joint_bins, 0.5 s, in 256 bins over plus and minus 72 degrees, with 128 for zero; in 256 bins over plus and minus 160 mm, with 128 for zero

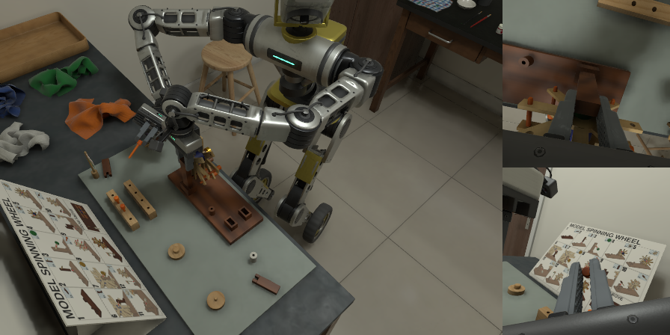R joints 91 61 -124 117 -66 -55 -66, 526 -179 178, 86 44 26, 27 -83 49, 10. L joints 94 -2 -80 60 88 -99 50, 499 -52 145, 3 0 -100, -23 -97 0, 25. Torso joints 305. Base. Camera 944 473 938, -52 -36 -77, -59 81 2

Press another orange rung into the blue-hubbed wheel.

94 121 127 150 104 79 76 0 128 128 128 128 128 128 128 0 128 128 128 128
